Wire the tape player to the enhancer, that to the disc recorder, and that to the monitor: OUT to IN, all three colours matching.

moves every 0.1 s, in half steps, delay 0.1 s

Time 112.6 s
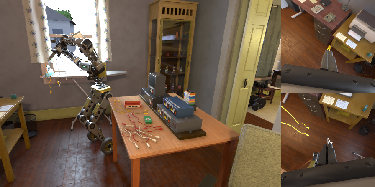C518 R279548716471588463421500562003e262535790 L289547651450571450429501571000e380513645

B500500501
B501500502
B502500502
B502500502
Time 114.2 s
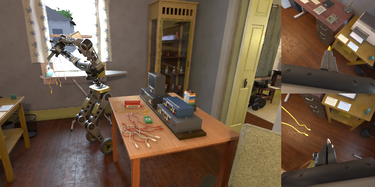C518 R277548709473588462419500559003e256535782 L288547645452571448426501568000e380513643

B505500506
B506500506
B506500507
B506500507
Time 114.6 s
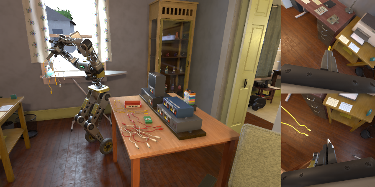C518 R275548706474588461418500557003e253535778 L288547641453571447425501566000e380513641

B505500506
B505500506
B505500506
B506500507
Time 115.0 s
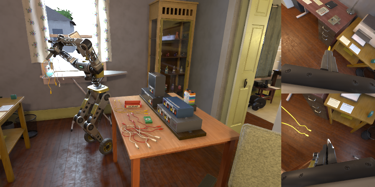C518 R275548703474588461417500556003e251535776 L289547639454571446424501565000e380513640

B506500507
B505500506
B505500506
B505500506
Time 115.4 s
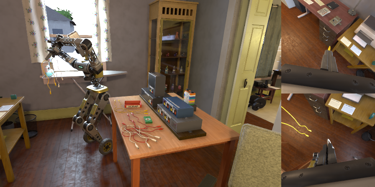C518 R273548699475588460416500554003e248535771 L289547635455571445423501563000e380513639

B505500506
B505500505
B505500505
B504500505
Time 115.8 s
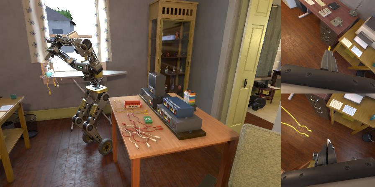C518 R272548697476588460415500553003e247535768 L289547633456571444422501562000e380513638

B504500505
B504500505
B504500504
B503500504
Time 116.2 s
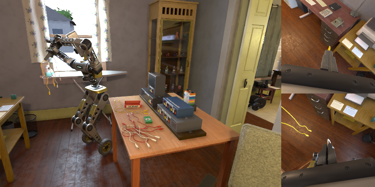C518 R272548694476588460414500551003e245535765 L289547631457571444421501561000e380513637

B503500503
B503500503
B502500503
B502500503
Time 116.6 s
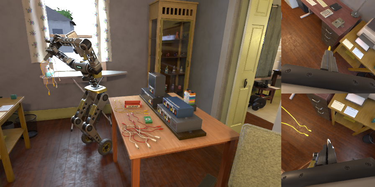C518 R271548692477588460414500551003e244535763 L289547629458571443420501560000e380513636

hold
hold
B501500501
hold
